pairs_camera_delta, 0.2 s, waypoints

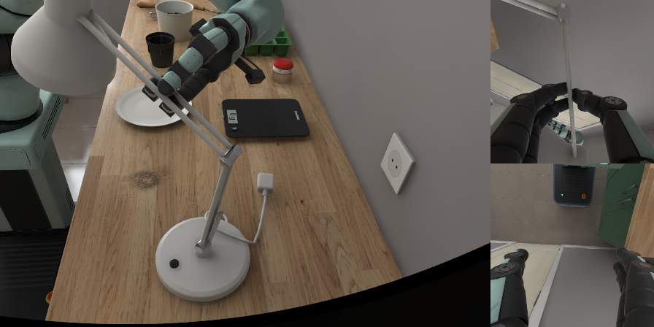R -658 -52 362, -7 74 67, 99 -3 13, 152, tips 0 -92 177, 15 90 178, -15 90 178. L -99 -98 500, -42 59 -69, 54 -44 -71, 0, tips 0 6 175, 15 -12 173, -15 -12 172. Camera 620, 7 -74 -67

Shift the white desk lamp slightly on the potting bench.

R: position x=-1 y=-1 z=+0 rotation rx=+0.0 ry=+0.0 rz=+0.0 | L: position x=+0 y=+6 z=+6 rotation rx=+0.0 ry=-0.1 rz=-0.1 thumb thumb_x=+0 thumb_y=-22 thumb_z=-12 index index_x=+0 index_y=+24 index_z=-13 middle middle_x=+0 middle_y=+24 middle_z=-13
